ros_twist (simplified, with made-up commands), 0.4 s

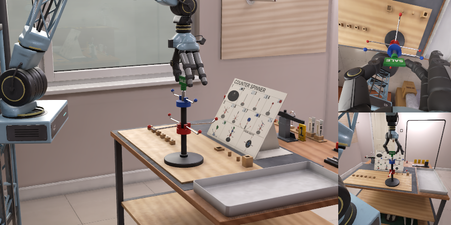R 644 148 352, 0 0 -100, 49 -87 0, 52, tips 0 -39 176, 30 102 174, 0 36 178, -30 95 176. Base. Camera 564 -1870 702, 1 97 -24, 100 -1 -1

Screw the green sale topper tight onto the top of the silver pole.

twist: {linear: {x: 0.000, y: 0.001, z: 0.000}, angular: {x: 0.00, y: 0.00, z: -0.06}}
gripper: {position: 0.055}
thumb: {thumb_x: 0.000, thumb_y: -0.030, thumb_z: 0.005}
index: {index_x: 0.000, index_y: -0.004, index_z: 0.004}
middle: {middle_x: 0.000, middle_y: 0.044, middle_z: 0.009}
ring: {ring_x: 0.000, ring_y: 0.000, ring_z: 0.000}
cmd_vel: {linear: {x: 0.000, y: 0.000}, angular: {z: 0.000}}
